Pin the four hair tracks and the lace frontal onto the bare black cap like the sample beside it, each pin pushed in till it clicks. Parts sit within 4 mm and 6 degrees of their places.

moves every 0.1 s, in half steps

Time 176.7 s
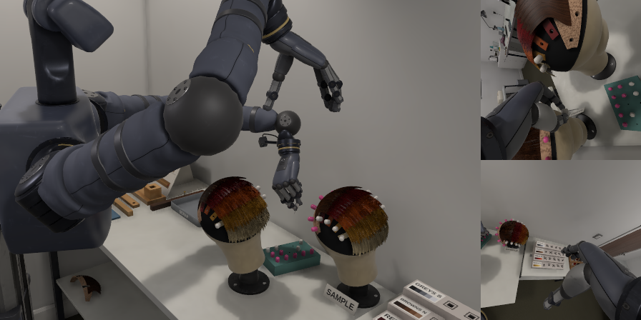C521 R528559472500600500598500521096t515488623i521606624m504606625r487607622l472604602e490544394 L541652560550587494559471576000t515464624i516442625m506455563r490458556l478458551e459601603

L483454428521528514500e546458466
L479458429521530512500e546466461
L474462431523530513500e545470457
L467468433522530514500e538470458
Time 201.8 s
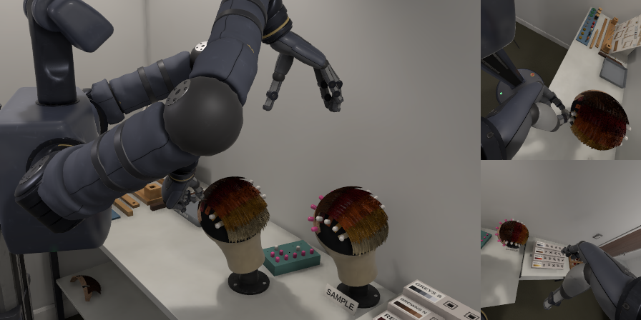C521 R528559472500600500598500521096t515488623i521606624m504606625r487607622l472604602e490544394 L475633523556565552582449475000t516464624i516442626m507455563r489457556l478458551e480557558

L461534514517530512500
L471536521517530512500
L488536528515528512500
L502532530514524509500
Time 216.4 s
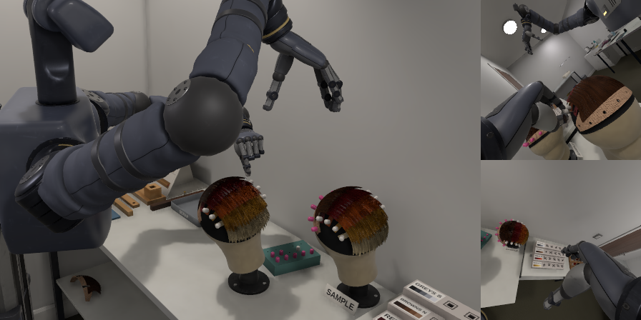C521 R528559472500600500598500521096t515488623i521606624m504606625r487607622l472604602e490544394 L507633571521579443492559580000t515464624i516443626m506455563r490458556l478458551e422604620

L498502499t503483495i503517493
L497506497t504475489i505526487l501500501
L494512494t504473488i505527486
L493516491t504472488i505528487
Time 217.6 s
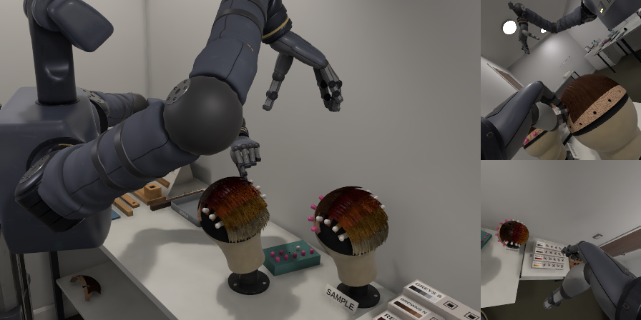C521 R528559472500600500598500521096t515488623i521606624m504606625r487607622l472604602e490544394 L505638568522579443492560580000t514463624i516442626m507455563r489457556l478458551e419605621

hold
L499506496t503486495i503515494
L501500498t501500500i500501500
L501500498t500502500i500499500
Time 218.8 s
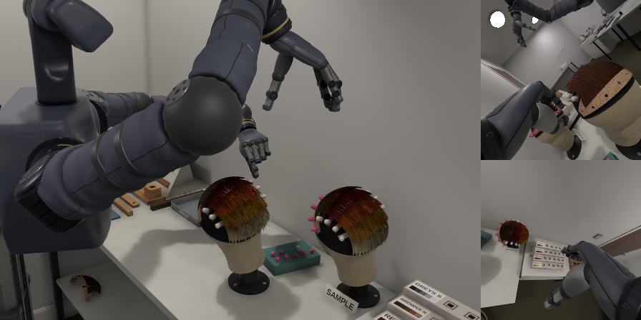C521 R528559472500600500598500521096t515488623i521606624m504606625r487607622l472604602e490544394 L512636575527584454492550586007t514468624i515437626m507455567r489458560l479460555e424604620

L564564529530490487500m500499503r501502504l501502503e536506489
L563572527528490487500m500500502l501501504e539514486
L561578524527490489500r500500502l500500502e536518483
L558582523527492489500m499500502r500500502
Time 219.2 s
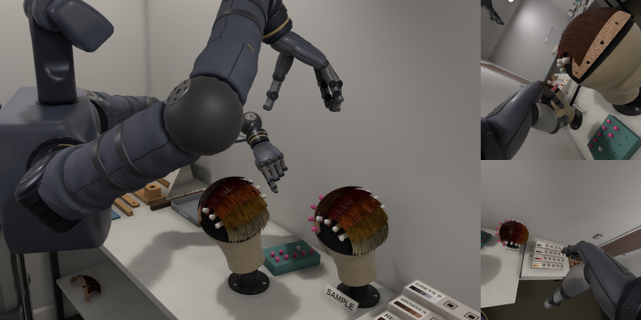C521 R528559472500600500598500521096t515488623i521606624m504606625r487607622l472604602e490544394 L528653582539589478489529595007t515468624i515438625m507456572r490460564l479461559e433607617

L556584520525492490500m499500502
L554586515523492489500m500500502
L551588512522492491500
L545592510520492490500
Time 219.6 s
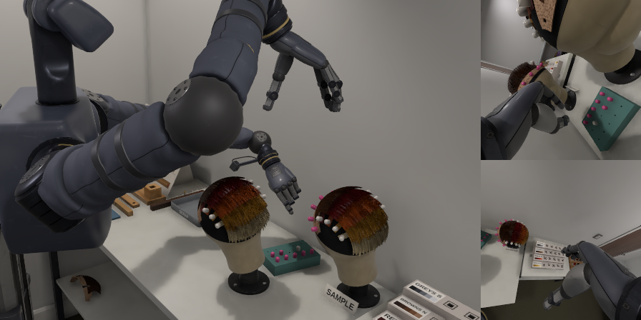C521 R528559472500600500598500521096t515488623i521606624m504606625r487607622l472604602e490544394 L540671587546588495485513598006t515468624i515438625m506456574r490460566l479462559e442614611

L540592508520494490500e535534468
L528586504517494493500e530530470
L519572500513494494500e520530473
L509554499e512524479
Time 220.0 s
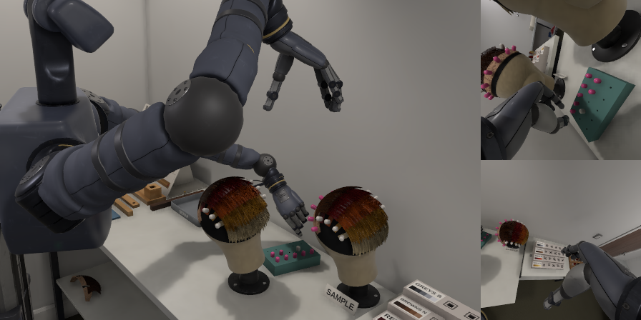C521 R528559472500600500598500521096t515488623i521606624m504606625r487607622l472604602e490544394 L547690588551586508482502598006t515468624i515438625m506456574r490460566l479462559e448621604

L503534499505498498500
L500516500
hold
hold
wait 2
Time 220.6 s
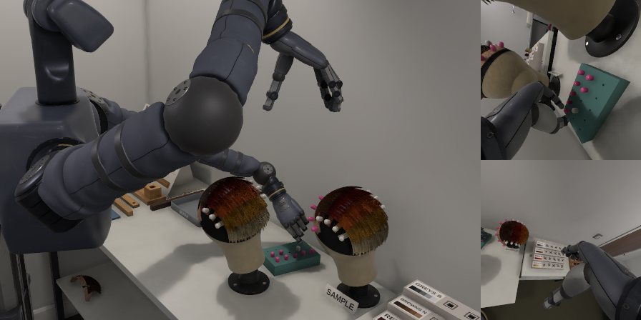C521 R528559472500600500598500521096t515488623i521606624m504606625r487607622l472604602e490544394 L548694588552585510481500598006t515468624i515438625m506456574r490460566l479462559e449623602

L500508500
L499518497
L499526497
L500528500
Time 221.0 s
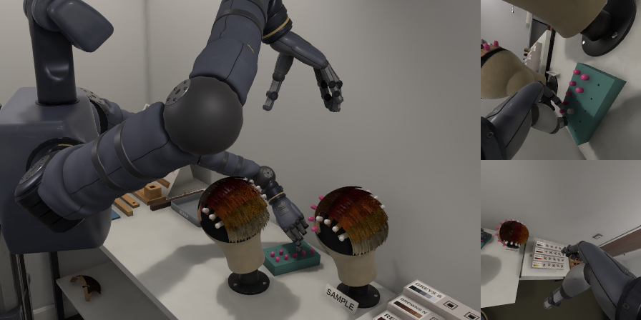C521 R528559472500600500598500521096t515488623i521606624m504606625r487607622l472604602e490544394 L548698588552585510481500598006t515468624i515438625m506456574r490460566l479462559e449625601

L500526500
L500518500
L500508500
hold
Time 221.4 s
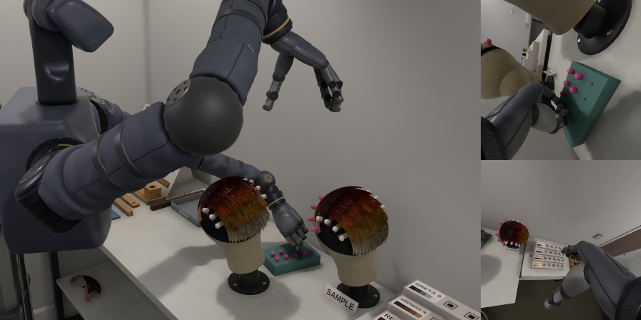C521 R528559472500600500598500521096t515488623i521606624m504606625r487607622l472604602e490544394 L548702588552585510481500598006t515468624i515438625m506456574r490460566l479462559e450627598

L500500500
Lt500496500i500503500
Lt500495500i500504500
Lt500495500i500504500
Lt500495500i500505500
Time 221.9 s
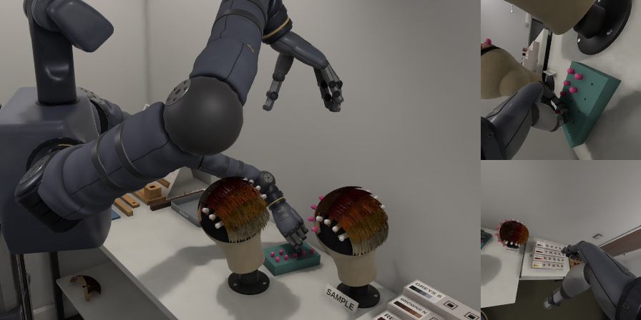C521 R528559472500600500598500521096t515488623i521606624m504606625r487607622l472604602e490544394 L548702588552585510481500598002t515465625i516440626m506456574r490460566l479462559e451627598

Lt501496498i501504498l500499500
Lt502490496i502509496m500500497r500499498l500499498
L500498500t502486495i503513495r500500497l501500497
L500488500i502513496m500500497l501499497
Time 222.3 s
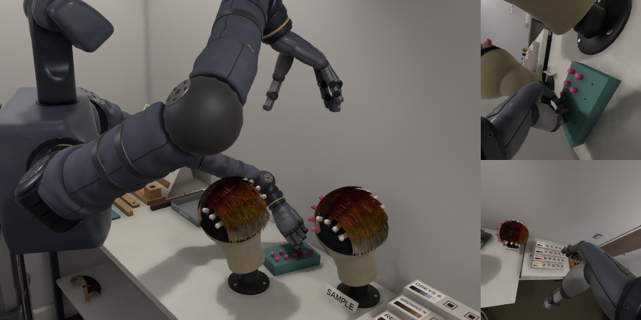C521 R528559472500600500598500521096t515488623i521606624m504606625r487607622l472604602e490544394 L548701588552585510481500598000t515463624i517442625m507456572r491460564l479461557e450627598

L500474500m500500497r500500497l501499498
L500458500m500500497r500500497l500500498
L498444499500504500500m500500497l500500498
L495428502503508503500m500500497r500500497l500500498e491456531
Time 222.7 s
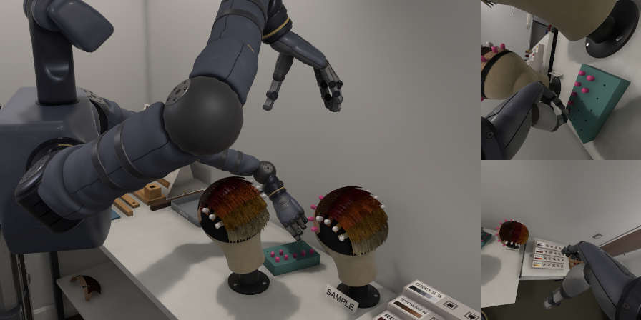C521 R528559472500600500598500521096t515488623i521606624m504606625r487607622l472604602e490544394 L548691588552585510483499599000t515463624i516442625m507456568r491460560l479460554e448623602

L492416506509514505500e495444532
L482404508512520507500m500500497r499499497l500499498e495438532
L471398511514524509500
L461396514516528510500m500500497l500499498
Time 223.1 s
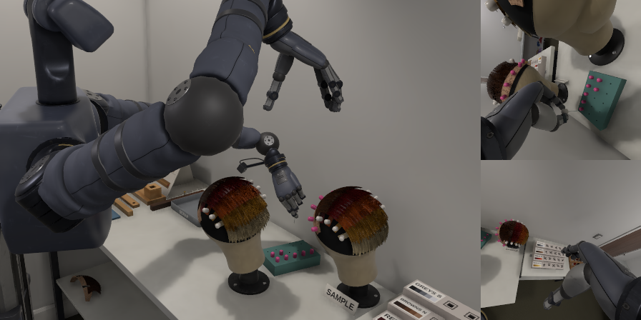C521 R528559472500600500598500521096t515488623i521606624m504606625r487607622l472604602e490544394 L543671590549586510498489599000t515463624i516442625m507456565r490459557l479459552e446610609

L453402513517530512500m500499498r500499499
L448412509519532513500
L445422506519532513500e483452517
L444432501519532513500r500498499l500499500e486454514
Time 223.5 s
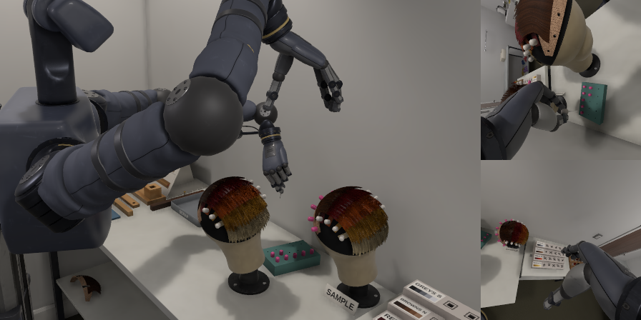C521 R528559472500600500598500521096t515488623i521606624m504606625r487607622l472604602e490544394 L531652592544589512522476595000t515463624i516442625m507455563r490459557l478459551e442599614

L445438499519532513500
L444446495519532513500
L444452490519532513500
L443460486521532514500
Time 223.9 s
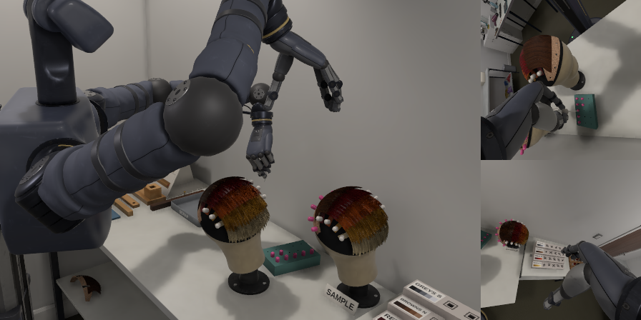C521 R528559472500600500598500521096t515488623i521606624m504606625r487607622l472604602e490544394 L519641591540591515546466582000t515463624i516442625m507455563r490457556l478458551e439592617

L445464482521532514500
L447470481519534513500
L448474479519532513500
L449478475519532513500
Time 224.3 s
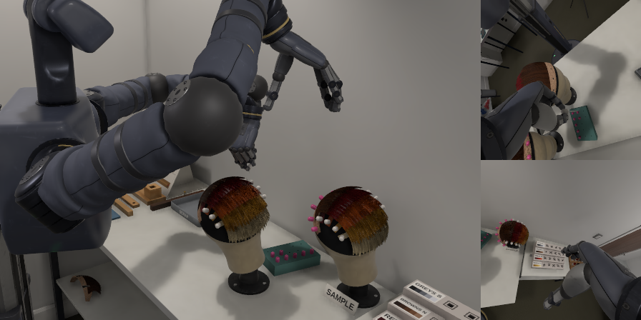C521 R528559472500600500598500521096t515488623i521606624m504606625r487607622l472604602e490544394 L509635588536591519564461566000t515463624i516442625m507455563r490457556l478458551e437589617

L450478474519532513500e501478498
L451482472519532513500
L453486470519530513500
L454490469519530513500
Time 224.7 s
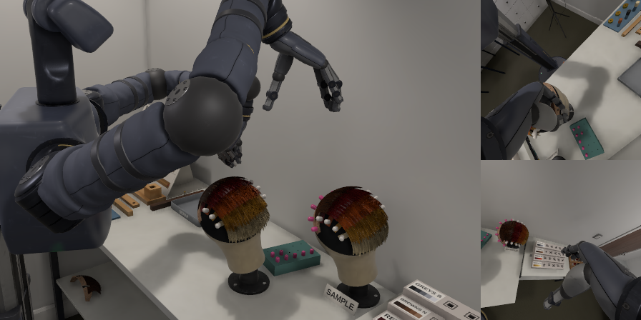C521 R528559472500600500598500521096t515488623i521606624m504606625r487607622l472604602e490544394 L497631581533591525582459540000t515463624i516442625m507455563r490457556l478458551e438585617

L456492467519532513500e513476494
L457494465519532513500e516460491
L457496465519532513500e520452486
L458498464519530513500e523452483
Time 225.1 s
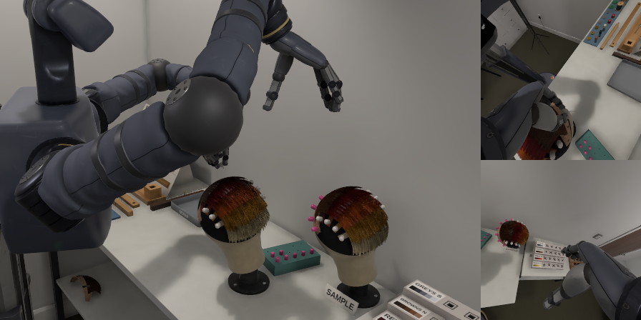C521 R528559472500600500598500521096t515488623i521606624m504606625r487607622l472604602e490544394 L487630574532590530592463512000t515463624i516442625m507455563r490457556l478458551e441578615

L460498462519530513500e530450477
L463500461519530513500e537448469
L463504461519532513500e538446465
L464506459519532513500e544444454
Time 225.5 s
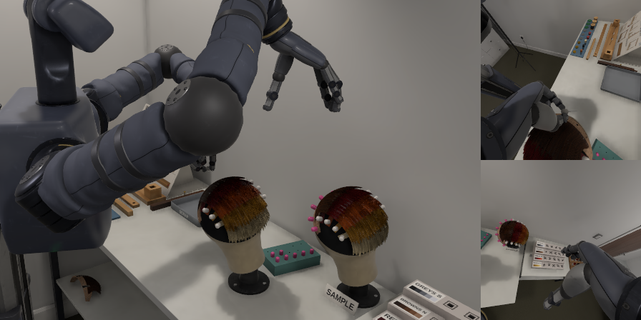C521 R528559472500600500598500521096t515488623i521606624m504606625r487607622l472604602e490544394 L480630567531588535595471489000t515463624i516442625m507455563r490457556l478458551e449567608

L465506460519530513500e549444445
L467506461519530513500e551452440
L470508459517530511500t503487495e553454430
L472510460517532512500e556472427
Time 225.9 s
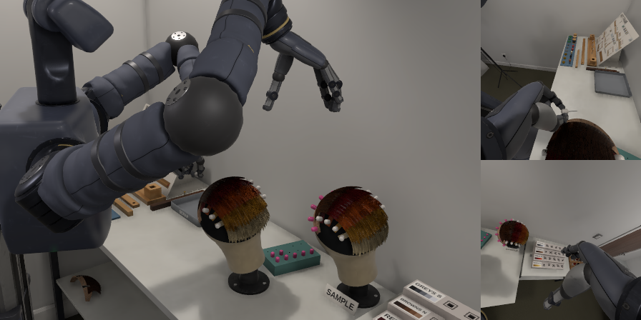C521 R528559472500600500598500521096t515488623i521606624m504606625r487607622l472604602e490544394 L472632558533585541591484461000t515463624i516442625m507455563r490457556l478458551e460556595

L474512461519532513500e561490426
L476514461519530513500e559504424
L477514462519530513500e555494407
L477514462519532513500e549488399
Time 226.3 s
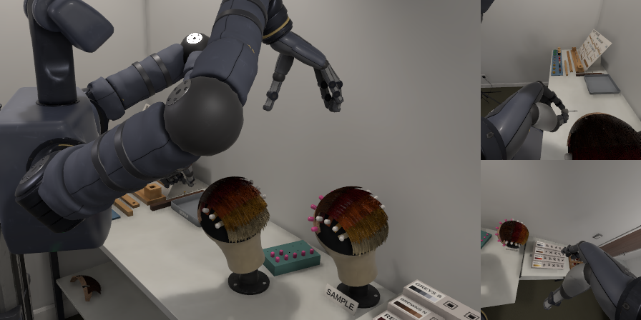C521 R528559472500600500598500521096t515488623i521606624m504606625r487607622l472604602e490544394 L467635550535582545579500439000t516463624i516442625m507455563r490457556l478458551e472554577

L481514464519532513500e545500399
L483518464517530512500
L488518468517530512500
L491518471519532513500e536556434
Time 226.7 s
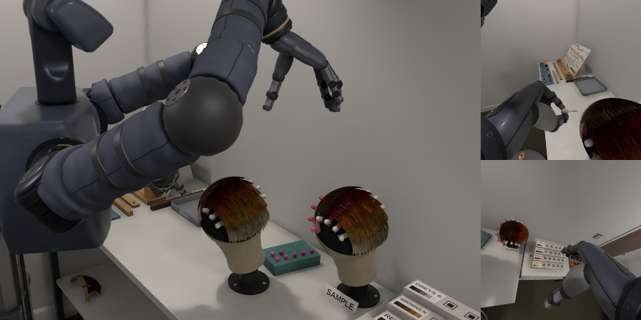C521 R528559472500600500598500521096t515488623i521606624m504606625r487607622l472604602e490544394 L464638543538579548562516423000t516463624i516442625m507455563r490457556l478458551e481557557

L495520473519532513500e535580451
L501520479517530511500e527584465
L506520483517530511500
L510518491517528511500e509522450
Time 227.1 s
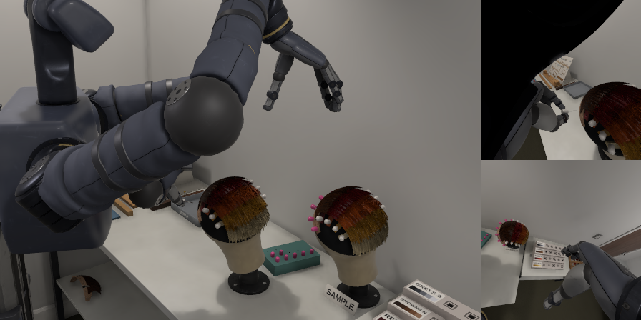C521 R528559472500600500598500521096t515488623i521606624m504606625r487607622l472604602e490544394 L464642539543576549541532415000t516463624i516442625m507455563r490457556l478458551e487572547

L514514497516524510500e503502456
L513510500511518506500e501498473
L509506503505512504500e499496485
L505502504503506503500e499500496
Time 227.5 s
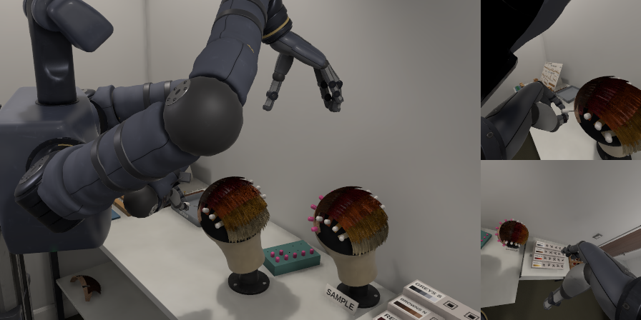C521 R528559472500600500598500521096t515488623i521606624m504606625r487607622l472604602e490544394 L467644538545574549530539413000t516463624i516442625m507455563r490457556l478458551e487572540

Lt502488496i502513495
L500500500
hold
hold
L502502501
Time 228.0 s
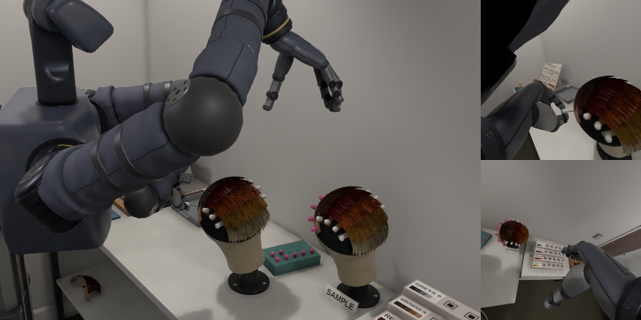C521 R528559472500600500598500521096t515488623i521606624m504606625r487607622l472604602e490544394 L467644539545574549529540413000t516464624i516442625m507455563r490457556l478458551e487573540

L505504504
L507504505
L507504505
L509504505
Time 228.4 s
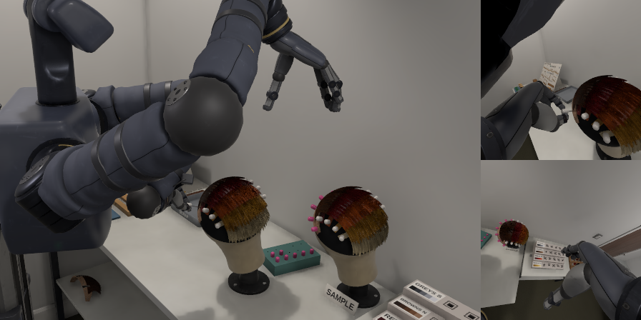C521 R528559472500600500598500521096t515488623i521606624m504606625r487607622l472604602e490544394 L468645539545574549529540413000t516464624i516442625m507455563r490457556l478458551e487573541

L509504503
L508502503
L507502505
L505502504
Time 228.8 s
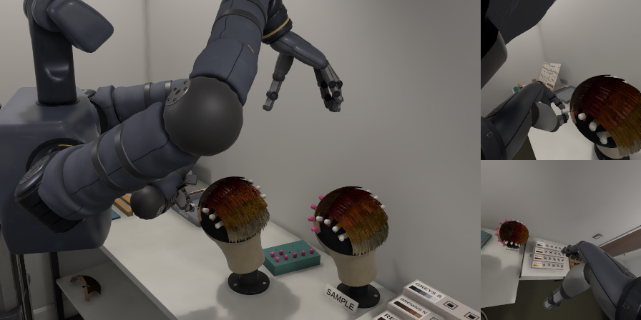C521 R528559472500600500598500521096t515488623i521606624m504606625r487607622l472604602e490544394 L470646540545574549529540413000t516464624i516442625m507455563r490457556l478458551e487573542

hold
hold
L508504503t502485495i503515494
L513506505t503476490i504523489
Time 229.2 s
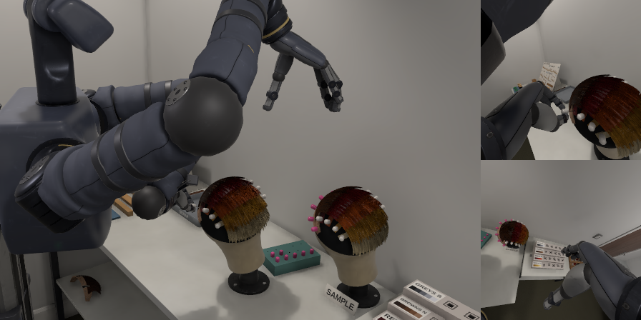C521 R528559472500600500598500521096t515488623i521606624m504606625r487607622l472604602e490544394 L471646540545574549529540413000t516464624i516442625m507455563r490457556l478458551e487573543

L517508506t503475489i504525488
L519508507t503474489
L518508509i504525488
L518508509
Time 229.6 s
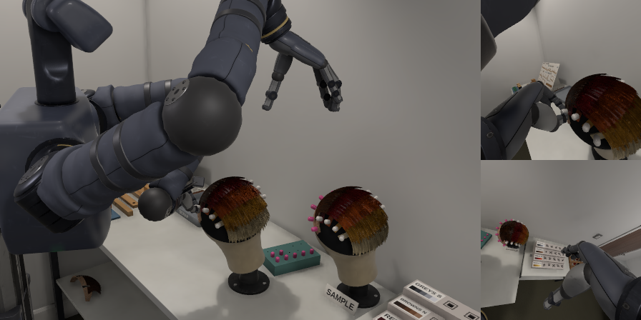C521 R527559472500600500598500521096t515488623i521606624m504606625r487607622l472604602e490544394 L474647542545574550529540413000t515463624i516443625m507455563r490457556l478458551e487572545

L521508507
L521508507e500506517
L517506506e500508513
L513506505t507474489e500502506
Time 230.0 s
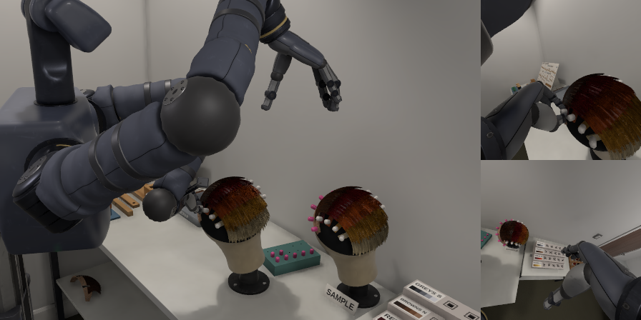C521 R527559472500600500598500521096t515488623i521606624m504606625r487607622l472604602e490544394 L476648543545574550529540413000t513463624i516442625m507455563r490457556l478458551e487573547

hold
hold
L506502502t505480493i503519492
L498500499t502493498i501507498
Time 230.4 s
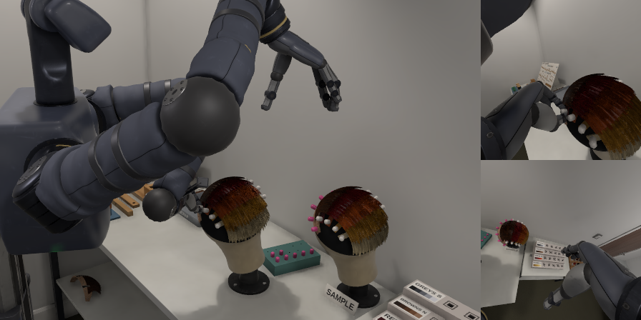C521 R527559472500600500598500521096t515488623i521606624m504606625r487607622l472604602e490544394 L476648543545574550529540413000t514463624i516442625m507455563r490457556l478458551e487573547

L498500499t500501500i500499500
L498500499t499502500i500498500
L489496496t500502500i500498500
L478492490500498500500e500496481
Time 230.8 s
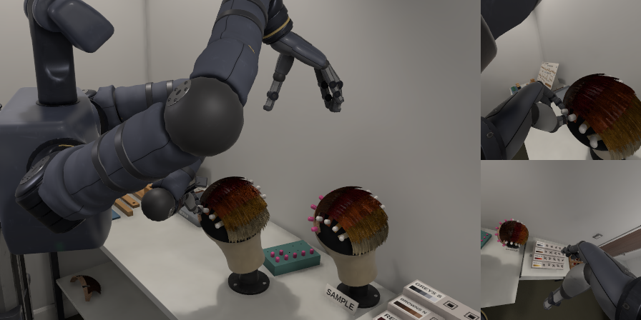C521 R528559472500600500598500521096t515488623i521606624m504606625r487607622l472604602e490544394 L475648542545574549529540413003t513466624i516440625m507455563r490457556l478458551e487573546

L474488484499490497500
L474486482499482496500t501502500m500500503r500500503l500500502
L483484481498474493500i499499500m500502506r500501504l501502505
L492482480499466491500t501502500m500501504r500502507l501503504
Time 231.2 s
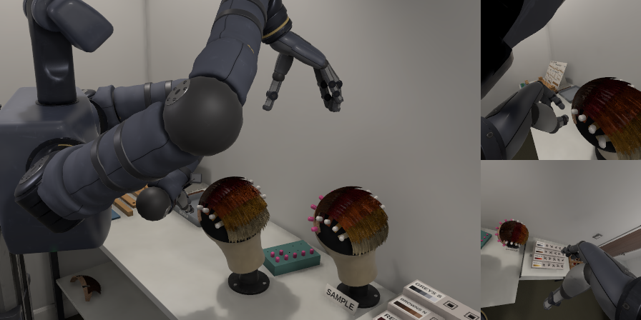C521 R528559472500600500598500521096t515488623i521606624m504606625r487607622l472604602e490544394 L470645539542574553538539416005t514467624i516439625m507455565r490457558l478458552e487573543

L500480481499462491500m500501506l501502505
L507480481499462491500m499500505r500500503l500500503
L513480481498464489500m499500505r500500502l500500503
L519480483498464489500r500500502e494480504
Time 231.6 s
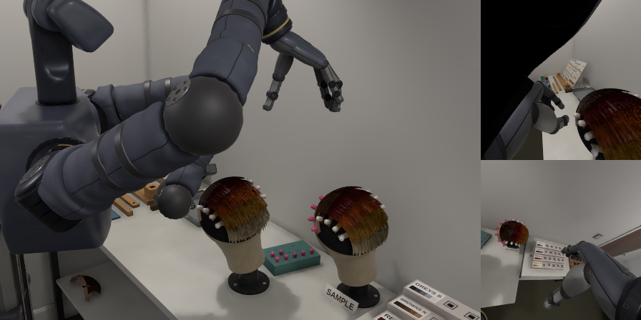C521 R528559472500600500598500521096t515488623i521606624m504606625r487607622l472604602e490544394 L470640535530571563565533432006t515468624i515438625m506456573r490459564l479460558e486570545

L522482485499464491500e495480509
L526482486499464491500m500500501r500501501e496484511
L528482487498464489500r500501501e495484513
L529482489498464489500e495484509
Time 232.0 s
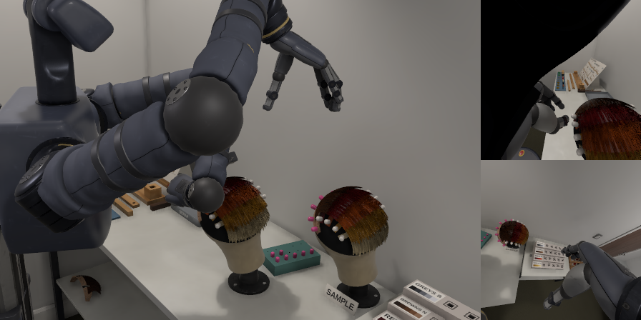C521 R528559472500600500598500521096t515488623i521606624m504606625r487607622l472604602e490544394 L475636532517570569583527452006t515468624i515438625m506456574r490460566l479461559e485566547

L531484492499462491500e495488507
L534484493499462491500e496490511
L536486494500464489500e497490509
L536486494500464489500e497492508
